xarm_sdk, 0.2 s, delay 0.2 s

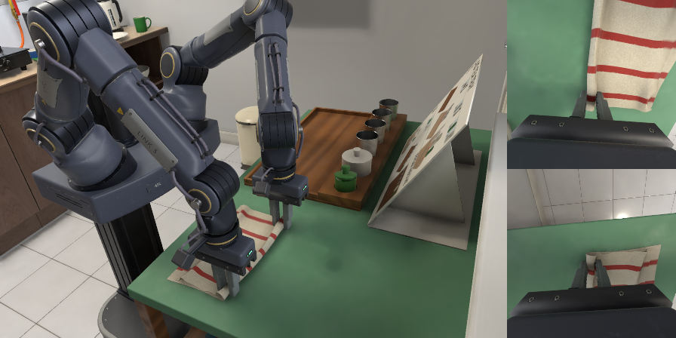R 511 -231 14, -3 0 -100, -100 -8 3, 16. L 503 -22 14, -3 0 -100, -100 -8 3, 17. Base. Camera 889 -600 571, -53 68 -51, 82 56 -10
right.set_servo_cartesian([511.2, -230.9, 13.9, 178.2, 0.3, -85.3])
right.set_gripper_position(122)
left.set_servo_cartesian([503.0, -22.2, 14.1, 178.5, -0.1, -85.5])
left.set_gripper_position(130)
base.move(0.0, 0.0, 0.0)

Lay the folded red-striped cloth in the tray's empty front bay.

right.set_servo_cartesian([514.6, -229.9, 12.2, 178.3, 0.3, -85.4])
right.set_gripper_position(41)
left.set_servo_cartesian([506.0, -21.6, 13.6, 178.5, -0.1, -85.5])
left.set_gripper_position(48)
base.move(0.3, -0.1, 0.0)
